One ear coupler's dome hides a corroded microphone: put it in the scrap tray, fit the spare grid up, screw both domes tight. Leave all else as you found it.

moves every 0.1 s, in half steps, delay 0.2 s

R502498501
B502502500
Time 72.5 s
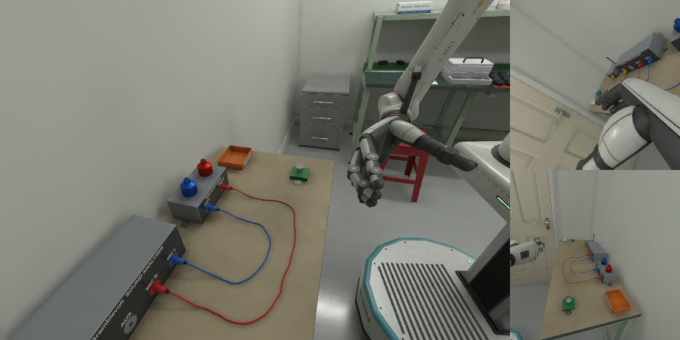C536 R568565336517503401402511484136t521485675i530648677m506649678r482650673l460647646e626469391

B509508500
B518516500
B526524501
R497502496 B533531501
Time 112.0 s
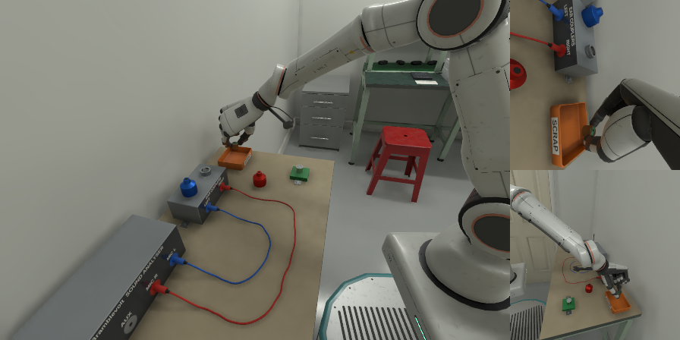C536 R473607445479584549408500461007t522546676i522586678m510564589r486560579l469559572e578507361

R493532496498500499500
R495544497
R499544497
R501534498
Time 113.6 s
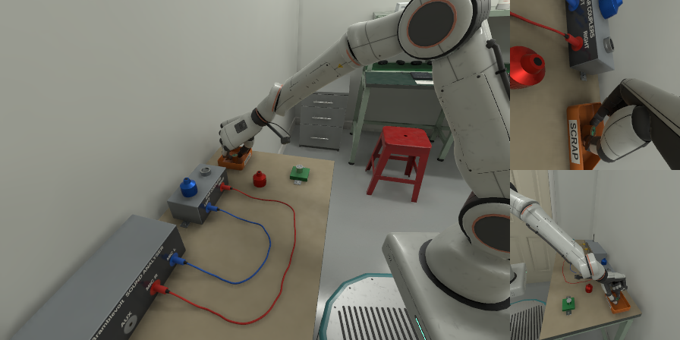C536 R472621445479585549408500461009t522545677i522587678m510564589r485561580l469559572e574511366

R501488498t500498500i500503500
R504466497t500492500i499509500m500499506r500497504l501498504
R513446493r501496505l500498505
R542446476498504499500m499498511r500498508l501497505
R572462456498508499500i500502500m499500506r500499505l501499506
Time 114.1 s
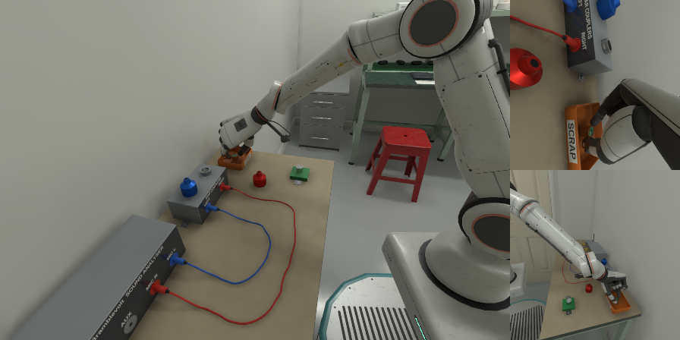C536 R472618445479585549408500461015t521541677i522592678m510563590r485560581l469558573e575510365

R588478447498510499500t500499500m499501506r500500504l501499505
R594488445498510499500m500500503r500500503l501500505
R596494446496512498500m500500503r500500503
R596494446497512496500m500500503r500500503
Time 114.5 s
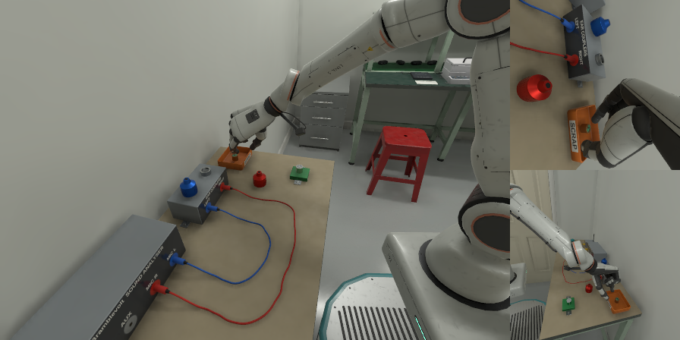C536 R485609437481585549406499465023t521536677i522598678m509562600r486557589l469556581e586502354

R597494444497512496500m500500503r500500503l500500501
R595494443497512496500
R595496443496512495500
R592496449496510495500m500500501
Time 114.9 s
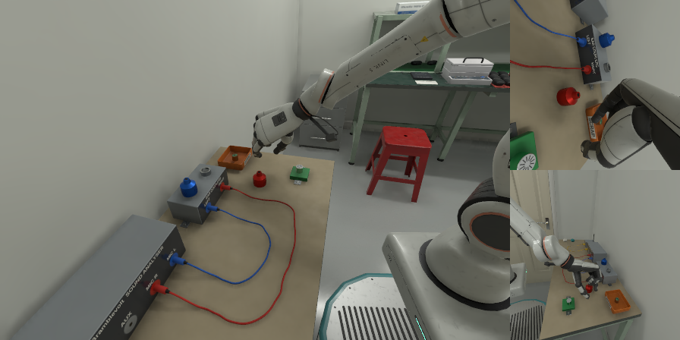C536 R509607424486586550403499474023t521535677i522598678m509562604r486557593l470556584e604495333

R579496456496508498500
R564498463496508498500
R544500476497508496500
R531500484
